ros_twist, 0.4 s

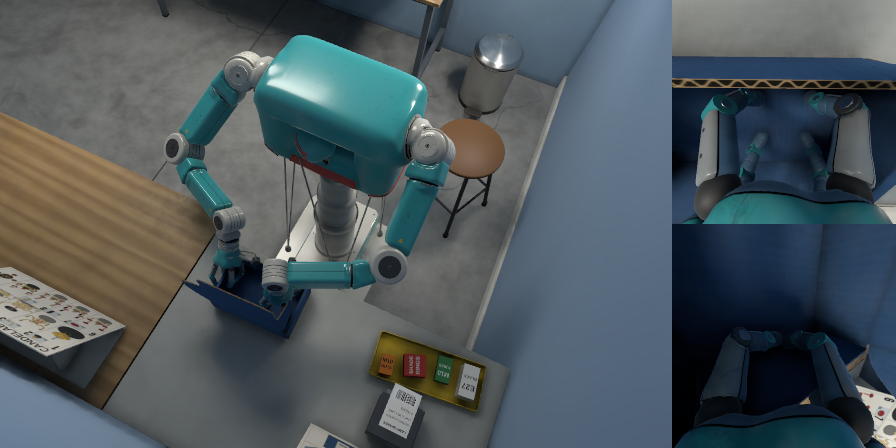R 500 -117 24, 58 18 -79, 66 -67 34, 20, tips 0 -12 120, 6 0 119, 0 22 121, -22 0 120. L 469 47 15, 1 -1 -100, -75 66 -1, 60, tips 0 37 123, 36 0 123, 0 -37 123, -36 0 123. Base. Camera 806 362 1435, -40 -18 -90, -45 89 2

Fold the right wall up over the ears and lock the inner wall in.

right_twist: {linear: {x: 0.001, y: 0.000, z: -0.003}, angular: {x: 0.00, y: 0.00, z: 0.00}}
right_gripper: {position: 0.006}
right_thumb: {thumb_x: 0.000, thumb_y: 0.000, thumb_z: 0.000}
right_index: {index_x: 0.000, index_y: 0.000, index_z: 0.000}
right_middle: {middle_x: 0.000, middle_y: 0.000, middle_z: 0.000}
right_ring: {ring_x: 0.000, ring_y: 0.000, ring_z: 0.000}
left_twist: {linear: {x: 0.000, y: 0.000, z: 0.000}, angular: {x: 0.00, y: 0.00, z: 0.00}}
left_gripper: {position: 0.063}
left_thumb: {thumb_x: 0.000, thumb_y: -0.002, thumb_z: 0.002}
left_index: {index_x: 0.000, index_y: 0.000, index_z: 0.000}
left_middle: {middle_x: 0.000, middle_y: 0.000, middle_z: 0.000}
left_ring: {ring_x: 0.000, ring_y: 0.000, ring_z: 0.000}
cmd_vel: {linear: {x: 0.000, y: 0.000}, angular: {z: 0.000}}
